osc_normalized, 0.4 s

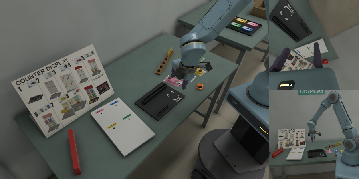R 450 -131 253, 0 0 -100, 0 100 0, 72. Base. Camera 897 359 850, -29 -65 -70, -91 41 0

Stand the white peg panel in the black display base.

[0.069, -0.049, -0.079, -0.048, -0.056, 0.172, -1.00, 0.000, 0.000, 0.000]
